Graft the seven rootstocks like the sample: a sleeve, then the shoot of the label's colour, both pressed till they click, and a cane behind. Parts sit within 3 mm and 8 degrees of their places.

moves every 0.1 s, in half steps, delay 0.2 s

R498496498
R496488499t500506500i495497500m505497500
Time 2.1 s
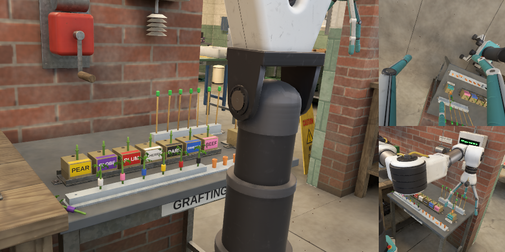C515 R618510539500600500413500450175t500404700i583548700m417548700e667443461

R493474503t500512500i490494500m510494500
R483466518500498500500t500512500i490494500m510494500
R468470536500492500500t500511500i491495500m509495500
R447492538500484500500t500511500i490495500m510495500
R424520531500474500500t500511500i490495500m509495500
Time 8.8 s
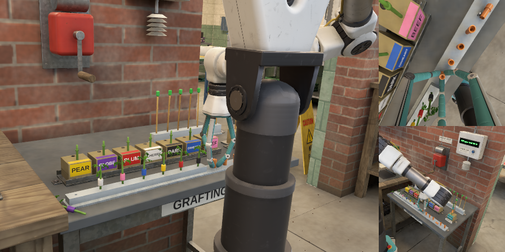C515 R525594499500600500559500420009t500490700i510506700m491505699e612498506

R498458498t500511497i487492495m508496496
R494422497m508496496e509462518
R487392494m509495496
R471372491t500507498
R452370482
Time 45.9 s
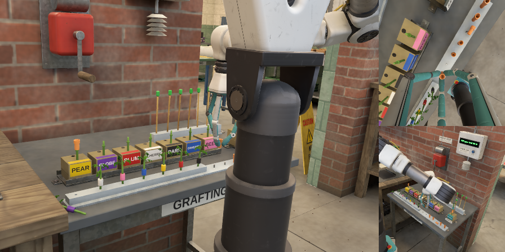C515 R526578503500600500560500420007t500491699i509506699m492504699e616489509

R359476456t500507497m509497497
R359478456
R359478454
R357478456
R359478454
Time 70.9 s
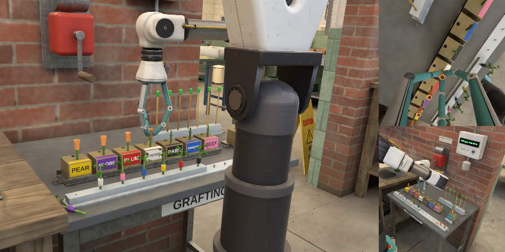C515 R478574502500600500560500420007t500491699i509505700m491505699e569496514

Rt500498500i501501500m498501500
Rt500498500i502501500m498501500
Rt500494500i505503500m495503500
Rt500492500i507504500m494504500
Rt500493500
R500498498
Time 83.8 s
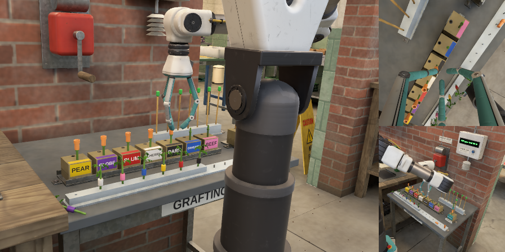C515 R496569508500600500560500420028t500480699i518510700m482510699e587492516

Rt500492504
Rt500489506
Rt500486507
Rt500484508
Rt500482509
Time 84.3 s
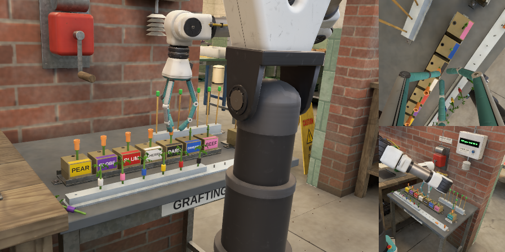C515 R494571510498600503560503420022t500489694i518510700m482510699e587493515

R509530491
R509512491t500482508
R509494493t500482507
R509476497t500483506
R523470508t500485504
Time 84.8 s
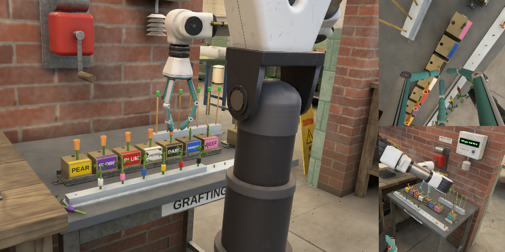C515 R495571510498600502560503420024t500486698i518510700m482510699e587492515

R550472520t500487502
R586486532
R616504536t500507498
R633518541t500511497
R641526544
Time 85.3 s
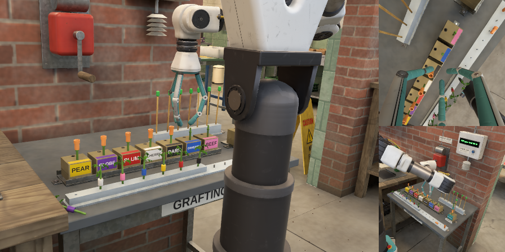C515 R504567512500600500560500420036t500468703i518510700m482510699e593489516

R645530545
R645530547
R645530547t500501500
R645530547
R645532547
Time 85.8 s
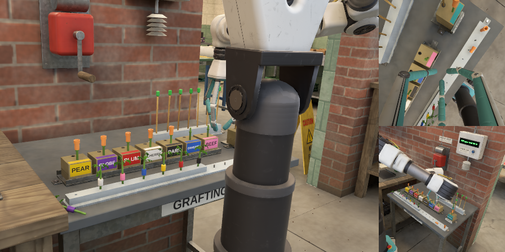C515 R528572520500600500560500420029t500479700i518510700m482510699e618484510

R646532547
R643532547
R639530546
R623530539
R600530532
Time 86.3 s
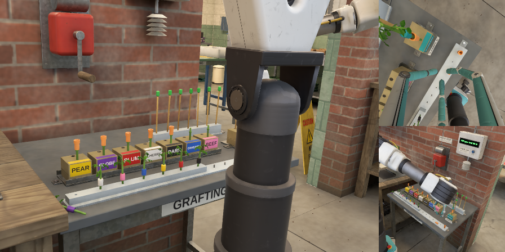C515 R559579531500600500560500420028t500480700i518510700m482510699e637475500

R570532521
R541532512
R517528505
hold
hold
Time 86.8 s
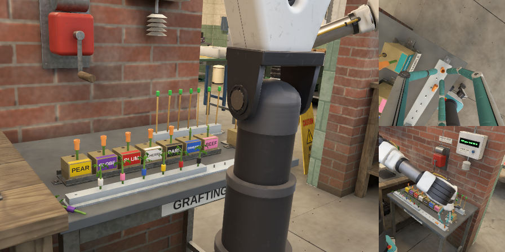C515 R576586537500600500560500420028t500480700i518510700m482510699e645470494

hold
hold
R501512496t500503500i498499500m502499500
R501526496t500506500i496498500m504498500
R501534496i496498500
R498532498t500506500i496498500m504498500e491510507
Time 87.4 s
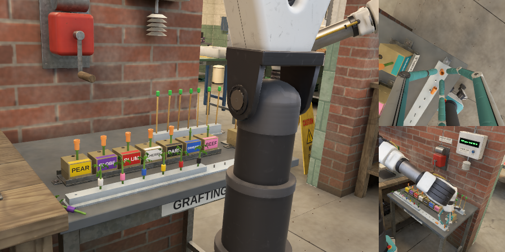C515 R576587537500600500560500420028t500480700i518510700m482510699e645471494

R498522498t500506500i496497500m504498500
Rt500506500i496497500m504498500
Rt500499500i496497500m504498500
Ri495498500m504498500
Ri499500500m504498500
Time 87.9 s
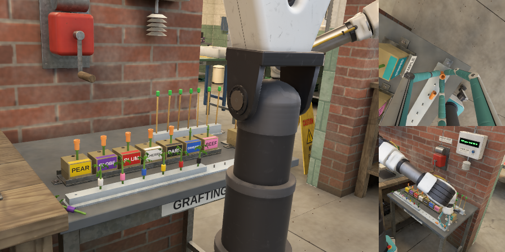C515 R576593537500600500560500420011t500490700i511506700m489506699e643473496

R498494498t500505499i497498499m502499499
R498482498t500509497i492496496m507496496
R494466497t500512496i486493494m512493494
R475450492t500511496i485492493m514492494
R448442486
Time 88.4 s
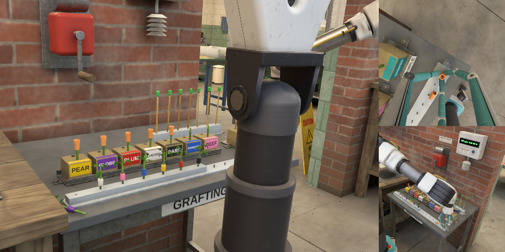C515 R576593537500600500560500420008t500490699i510505700m491505699e643473496

R410442480i486491494m514494495
R382446476
R365448473
R359450468
R357450468e417532552
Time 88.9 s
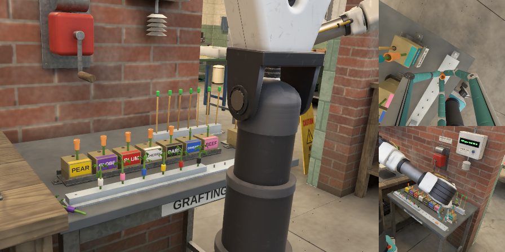C515 R568584535500600500560500420006t500491699i509505699m492504699e640473498

R355452467
R355452469
R355452469
R359452470i486492494m514495495
R363454471
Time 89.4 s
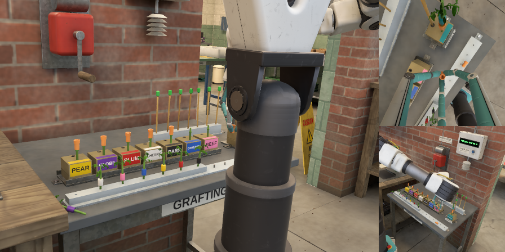C515 R538574529500600500560500420006t500491699i509505699m492504699e624480508

R379464473
R398474476
R430490483
R457504489
hold
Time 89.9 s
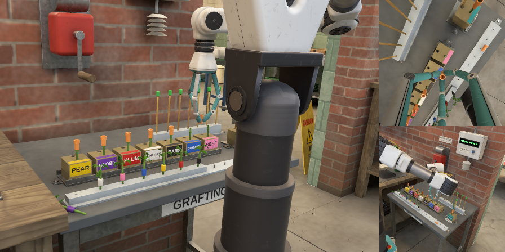C515 R514567525501600500560500420006t500491699i509505699m492505699e603485516

hold
R499502496
hold
Rt500509497i485493494m514496495
hold
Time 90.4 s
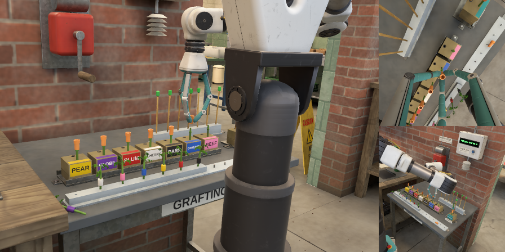C515 R507568523500600500560500420006t500491699i509505699m492505699e598487516

R498498498
R498506500
R498514500
R498522500
R498524500
R498522498
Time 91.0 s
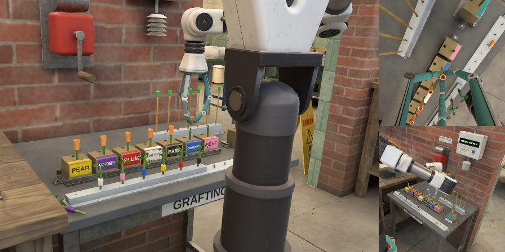C515 R507569523500600500560500420006t500492699i509506699m492506699e598487516

R498518498
R500512498
hold
hold
hold
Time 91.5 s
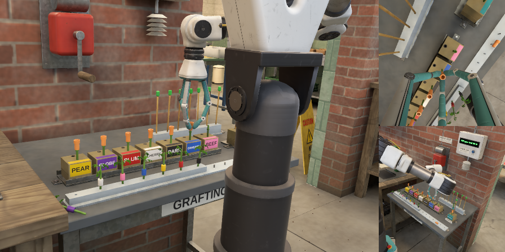C515 R507573523500600500560500420006t500492699i509506699m492506699e597489515

hold
Rt500504499i492496497m507498498
Rt500501500i500500501m501500500
Rt500499500i501500500m499500500
Rt500498500i501501500m499501500
Ri502501499m499501499
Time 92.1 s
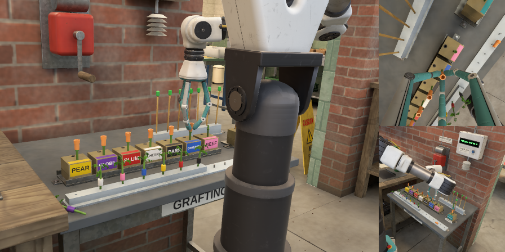C515 R507574524500600500560500420008t500491699i510506700m492506699e597489515

Rt500497500m498502500
Rt500492500i507504500m493504500
Rt500492500i506503500
Rt500494500
Rm498500500
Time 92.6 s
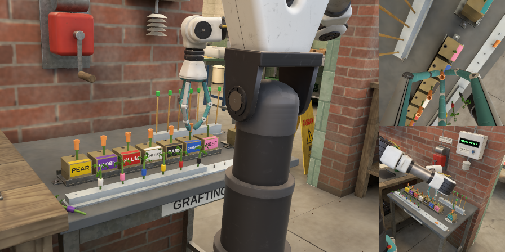C515 R507574524500600500560500420014t500488699i512508699m489507699e597489515

R498496498
hold
R498488498
R498478498
R501468494
R506462489
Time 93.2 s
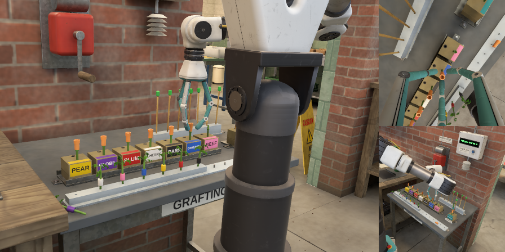C515 R507574524500600500560500420027t500480699i518510699m483510699e597489515

R511464481
R518472473
R519486471
R514498476
R508508485
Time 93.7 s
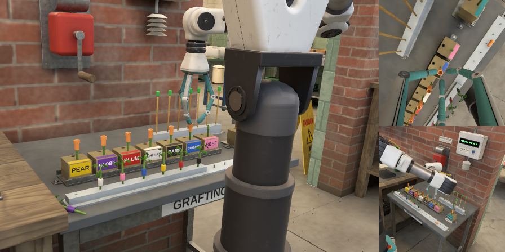C515 R508568522500600500560500420027t500480699i518510699m483510699e599487516

R503516494
R500532498
R499550504
R499554504
R502546502t500496502
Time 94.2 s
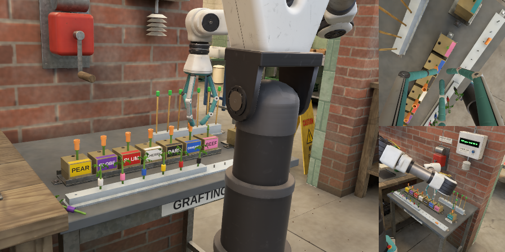C515 R510569519500600500560500420027t500480699i518510699m483510699e601488515

Rt500492504
R507540493t500488506
Rt500485507
Rt500483508
Rt500481509
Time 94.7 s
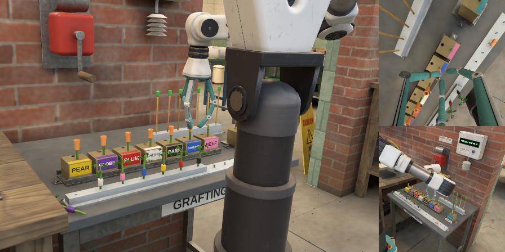C515 R509571521498600502560503420021t500490694i518510699m483510699e601489515

R509530491t500479508i501501500m498501500e498500500
R509512493495504495500t500479508
R507494495495510495500t500479507
R507476497495520495500t500480506
R520470501496532497500t500482505
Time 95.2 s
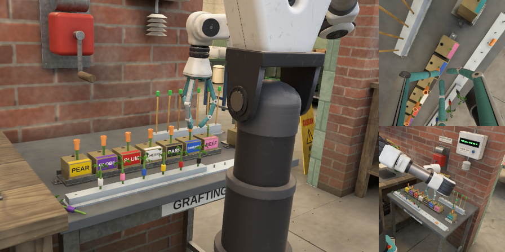C515 R510571520498600502560503420025t500486697i518511699m482511699e601488515

R543474507498544498500t500484503
R571490509500558498500
R591510500500570500500t500507498
R599522499500580500500t500512497
R599530499500586500500t500511497
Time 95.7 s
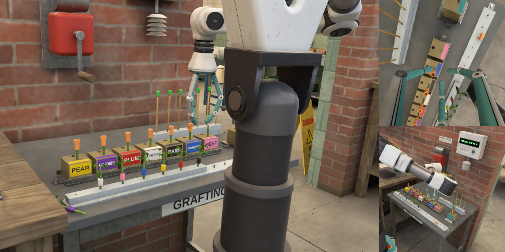C515 R513567521500600500545500411039t500466703i519511699m481511699e606486514

R599534501500588500500
R599536501500588500500
R601536502500588500500
R605538500500586500500
R607540501500584500500
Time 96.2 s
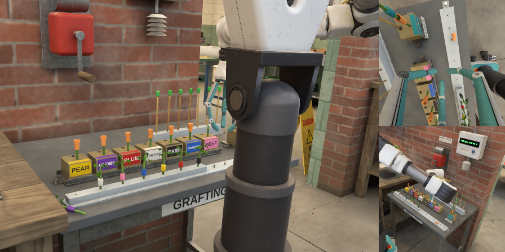C515 R534573521500600500487500401031t500478699i519511699m481511699e623485506

R611542501500578498500
R599542501500564498500
R579542500500542498500
R553540500
R529538498500508500500
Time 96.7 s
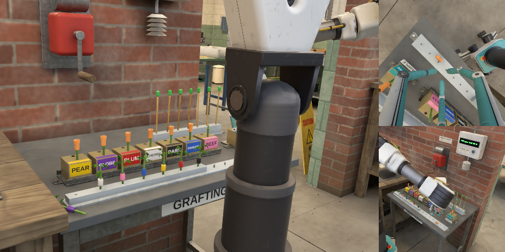C515 R555581522500600500437500422031t500478699i519511699m481511699e638480497

R510530498
R503520496
hold
hold
hold
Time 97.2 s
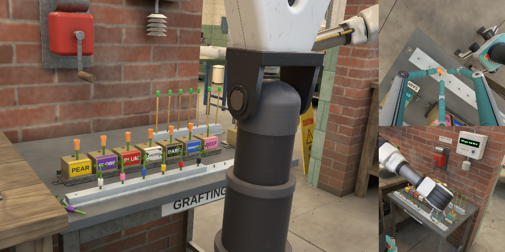C515 R562589522500600500430500429031t500478699i519511699m481511699e641480495

hold
R500498502500512500500
R501498504500526500500
R503498507500538500500
R503498505500544500500
R503498505500542500500
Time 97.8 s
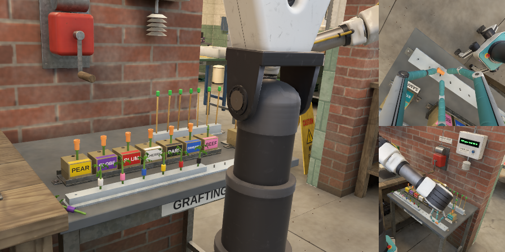C515 R562589523500600500427500432031t500478699i519511699m481511699e641480495

R503496505500538500500
R502496502500526500500
hold
R500498498
hold
